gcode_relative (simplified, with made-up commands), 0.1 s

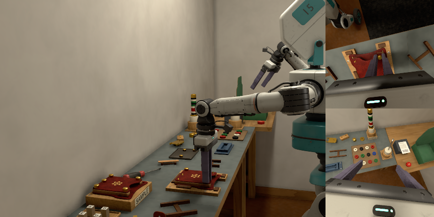R 462 -330 1132, 57 -3 -82, -6 -100 0, 128. L 286 558 887, 0 0 -100, -23 97 0, 17. Base. Camera -331 1575 1338, 61 -77 -16, -79 -62 -4

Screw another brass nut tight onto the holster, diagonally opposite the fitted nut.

T2 G91 G1 X0.0 Y0.0 Z0.0 A0.0 B0.0 C11.9 S26.8
